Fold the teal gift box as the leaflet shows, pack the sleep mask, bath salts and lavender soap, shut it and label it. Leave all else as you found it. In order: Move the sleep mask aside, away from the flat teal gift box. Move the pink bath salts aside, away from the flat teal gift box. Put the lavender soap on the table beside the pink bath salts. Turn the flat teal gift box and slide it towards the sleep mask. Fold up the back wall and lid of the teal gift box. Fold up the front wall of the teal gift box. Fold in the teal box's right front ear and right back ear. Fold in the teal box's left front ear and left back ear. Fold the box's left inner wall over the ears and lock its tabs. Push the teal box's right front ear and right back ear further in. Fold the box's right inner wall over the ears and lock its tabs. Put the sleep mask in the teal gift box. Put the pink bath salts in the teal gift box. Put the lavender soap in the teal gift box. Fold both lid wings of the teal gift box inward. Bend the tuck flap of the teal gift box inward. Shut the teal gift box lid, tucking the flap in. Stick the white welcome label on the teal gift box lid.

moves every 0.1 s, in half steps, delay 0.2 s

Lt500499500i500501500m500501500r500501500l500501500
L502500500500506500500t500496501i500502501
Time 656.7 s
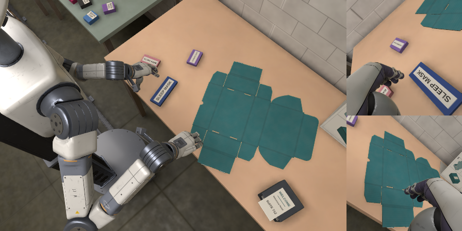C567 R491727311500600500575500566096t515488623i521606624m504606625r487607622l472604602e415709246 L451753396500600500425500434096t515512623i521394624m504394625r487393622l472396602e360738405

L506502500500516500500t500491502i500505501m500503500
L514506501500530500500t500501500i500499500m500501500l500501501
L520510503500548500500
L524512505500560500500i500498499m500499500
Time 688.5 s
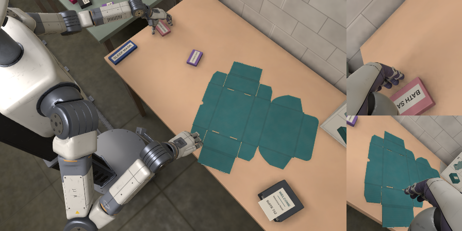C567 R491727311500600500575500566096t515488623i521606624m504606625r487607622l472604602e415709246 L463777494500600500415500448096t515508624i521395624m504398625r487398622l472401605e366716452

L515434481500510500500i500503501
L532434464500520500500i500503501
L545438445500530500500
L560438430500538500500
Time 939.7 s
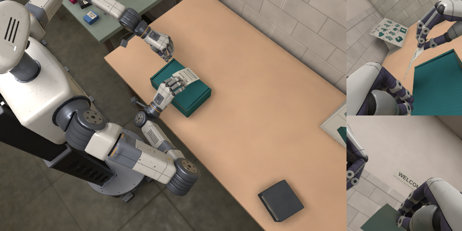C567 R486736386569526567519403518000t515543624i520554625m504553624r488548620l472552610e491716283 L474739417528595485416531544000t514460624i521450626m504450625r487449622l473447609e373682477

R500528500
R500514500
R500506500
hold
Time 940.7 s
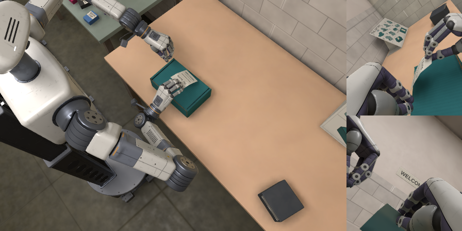C567 R485743387569526568518403518000t515543624i519554625m504553624r488548620l472552610e490720287 L474739417528595485416531544000t514460624i521450626m504450625r487449622l473447609e373682477

hold
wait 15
Rt500515494i500487494
hold
hold
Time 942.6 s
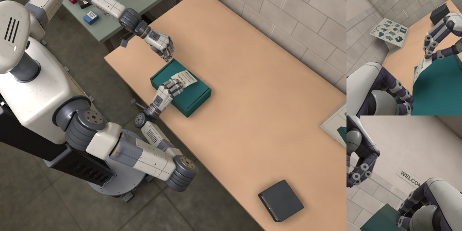C567 R485743387569526568518403518000t515543624i519554625m504553624r488548620l472552610e490720287 L474739417528595485416531544000t514460624i521450626m504450625r487449622l473447609e373682477

hold
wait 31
Rt499515494
hold
hold
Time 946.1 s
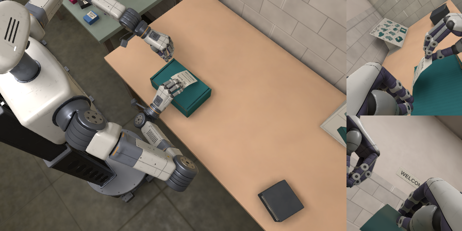C567 R485743387569526568518403518000t514543624i519554625m504553624r488548620l472552610e490720287 L474739417528595485416531544000t514460624i521450626m504450625r487449622l473447609e373682477

hold
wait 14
R500502500498498498500
R500506500498496496500
R500512500494496494500 L502502498
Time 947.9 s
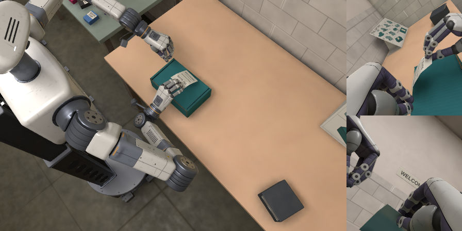C567 R485743387569526568518403518000t514543624i519554625m504553624r488548620l472552610e490720287 L474739417528595485416531544000t514460624i521450626m504450625r487449622l473447609e373682477

R500514500492494492500 L508504494
R500518500492494492500 L525510481
R500520500494494492500 L542516467
R500522500496496496500 L561524452
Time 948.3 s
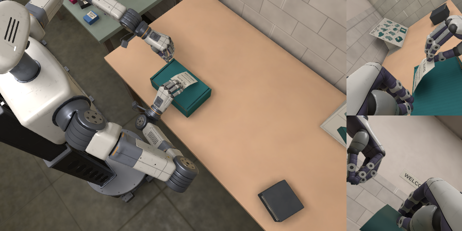C567 R485745387568526569513404523000t514543624i519554625m504553624r488548620l472552610e490720286 L475739416528595485416531544000t514460624i521450626m504450625r487449622l473447609e373683477

R500522500496498500500 L573530444
R496522498494500504500 L571534444e579532453
R494522494492500506500 L557534451e562528458
R492522492490502509500 L542532461
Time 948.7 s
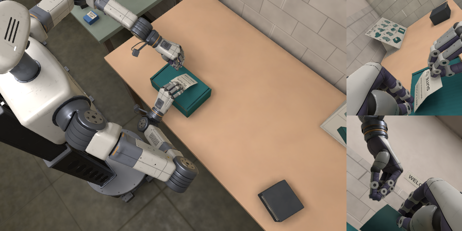C567 R485749387567527569511404527000t514543624i519554625m504553624r488548620l472552610e490720286 L487745406527595485416531544000t514460624i521450626m504450625r487449622l473447609e385688471

R492522492489502511500 L532530468
R492520494487502513500e502496498 L525522477
R494520494485502513500 L517516483
R496514496487502511500 L510510491
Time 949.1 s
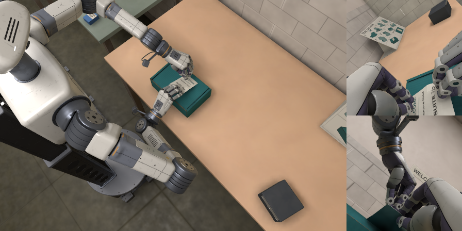C567 R484754386565536567517407533000t514543624i519554625m504553624r488548620l472552610e489720285 L496751399527595485416531544000t514460624i521450626m504450625r487449622l473447609e396693464

R498510498490502509500 L504504496
hold
R500502500
hold
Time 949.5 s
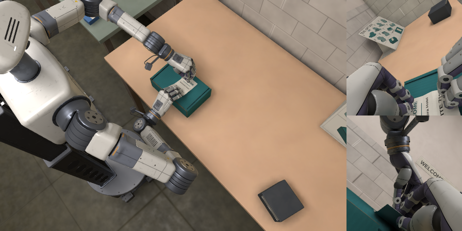C567 R483757385563545563524411540000t514543624i519554625m504553624r488548620l472552610e489720284 L498752397528595485416531544000t514460624i521450626m504450625r487449622l473447609e398695461

hold
hold
hold
hold
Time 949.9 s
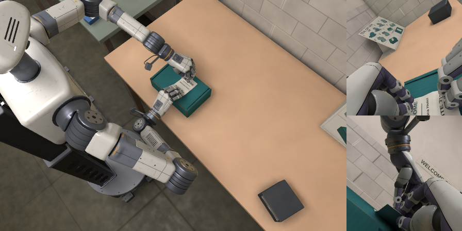C567 R483757385563546562524412540000t514543624i519554625m504553624r488548620l472552610e489720284 L497752397528595485416531544000t514460624i521450626m504450625r487449622l473447609e398696461

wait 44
L500506502
L500510502
L500518504
L500522504
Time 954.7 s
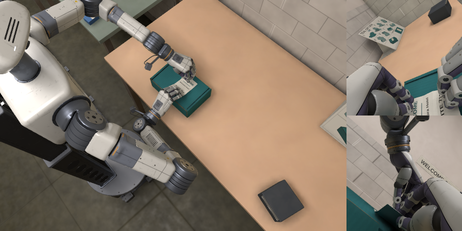C567 R483757385564545562524412540000t514543624i519554625m504553624r488548620l472552610e489720284 L497753397528595485416531544000t514460624i521450626m504450625r487449622l473447609e398696461

L498526504
L498526502
L500522502
L500520500
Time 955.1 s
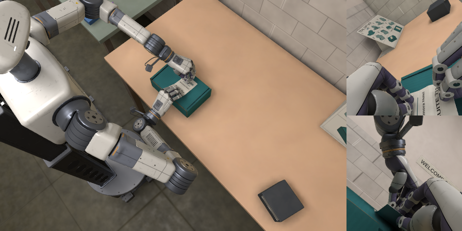C567 R483757385563545562524412540000t514543624i519554625m504553624r488548620l472552610e489720284 L497757398528595485416531544000t514460624i521450626m504450625r487449622l473447609e398698461

L500516500t502491497i499505498m500502499
L500516500t503478490i498513494m500506497
Lt506466480i498520489m501510494
L502512500t506467480i498521489
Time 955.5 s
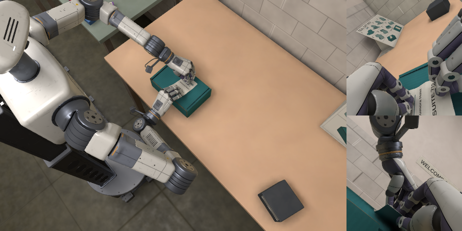C567 R483757385564545562524411540000t514543624i519554625m504553624r488548620l472552610e489720284 L497759398528595485416532544000t514457624i521449626m504450625r487449622l473447609e398700460

Lt505476486i500517492m501507496
Lt506471482i498520490m500509496
Li499521490
Rt500508497i501493498m500496498 Lt507471483i499522489
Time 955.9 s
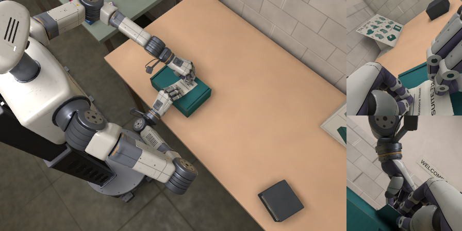C567 R483757385564545562524411540000t514543624i519554625m504552624r488548620l472552610e489720284 L497760398528595485416532544000t513453621i520448626m504451624r487449622l473447609e398700460

Rt499500500i500499500m500499500
Rt500498500i499502500m500502500r500502500l500502500
Rt500496500i499504500m500504500r500505500l500505500
Rt500489500i500509500m500509500r500508500l500513500
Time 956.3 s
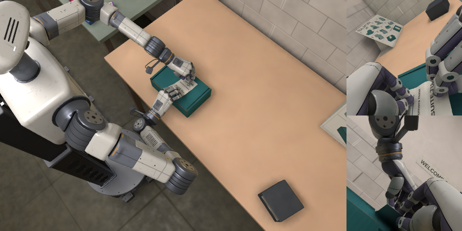C567 R483757385564545563524411540000t514542624i519555625m503553625r488548620l472552610e489720284 L497760398528595485416532544000t513451621i522450625m502452624r487449622l473447609e398700460

Rt501488500i501507500r500509501l500510500
Rt501489499i502504500r499509501 Lt506476487i497518491m503507497
Rt500493499r499507501l500503500 Lt504484491i498513494m502504498
Lt502492495i499509496m501503499
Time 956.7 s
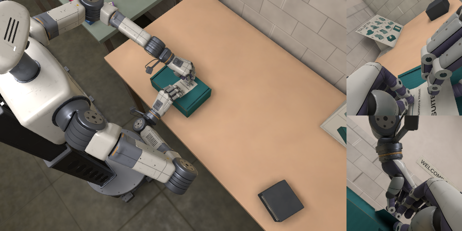C567 R483757385564545562524411540015t515531624i519563625m503561625r488558621l472563610e489720284 L497760398528595485416532544000t513451621i522450625m502452624r487449622l473447609e398700460

Lt500500499i499504499m499500500
Rt500497501 Lt499507501i498499500m500499501
Rt500497501 Li498500500
R498502496t499498501 Li499501500
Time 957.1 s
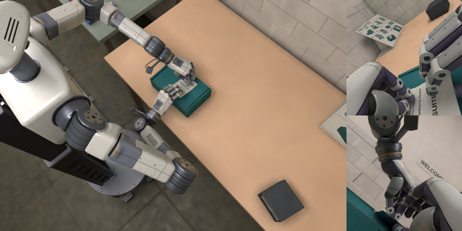C567 R483757385564545562524411540018t515529623i521563625m503562625r487563621l472565610e489720284 L497760398528595485416532544000t514453621i524449626m503452624r487449622l473447609e398700460

R496502494t499498501 Lm500498502
R491500490t499499501
R485498485
R481494479m501501501 Lt500503501m499497502
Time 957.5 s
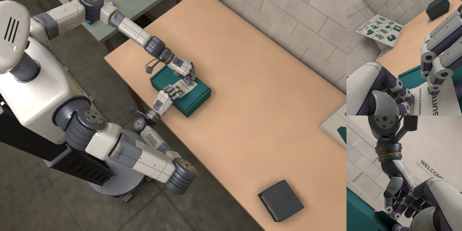C567 R483757385564545562524411540018t515529624i521563625m503562625r487563621l472565610e489720284 L497760398528595485416532544000t514455621i523449626m504452624r487449622l473447609e398700460

R477492475t499500500 Li500501500
R480490471t499501500
R490486465498500502500t500502500 Lt500503500m499496502
R511480453496500504500t500503500 Lt501497499i499504499m500498502
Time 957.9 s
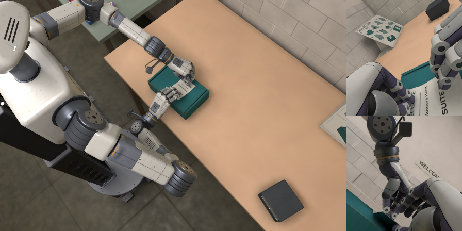C567 R479756381564545562524411540020t515528625i521563625m504563626r487563621l472565610e488719282 L497760398528595485416532544000t514456621i523449626m504453623r487449622l473447609e398700460

R539478446492500506500 Lt502483493i498512495m500502499
R561478442490500509500t500501499e506416436 Lt505471484i497518490m501506496
R573478442490502509500 Lt505472484i496518490m501507496
R575478440492502508500
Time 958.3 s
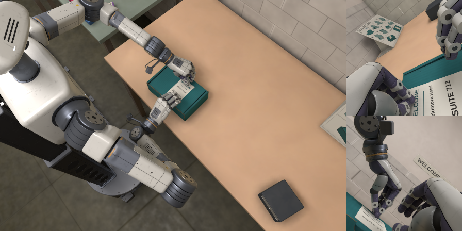C567 R483752372562549561527414543017t515531625i521563625m504563626r487563621l472565610e488713274 L497760398528595485416532544000t514453620i524452625m503452624r487449622l473447609e398700460

R575478440492502508500 Li499518491
R573478440490502509500 Lt507475486
R571478444490502507500 Lt506478487i500516492m502507497
R559482450492500506500 Lt504486492i501512495m502504499
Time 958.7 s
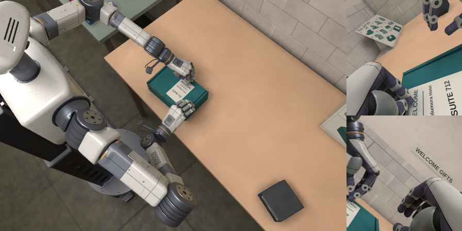C567 R499747359559557557533419548017t515531624i521563625m504563626r487563621l472565610e486691257 L497760398528595485416532544000t512450619i520451625m502452623r487449622l473447609e398700460

R544486465496500504500 Lt503494496i502508498m502502500
R527494480498500504500 Lt501503500i500502500m501500501
R514498491 Lt499511503i498495502m500499502
L500508502t499509502
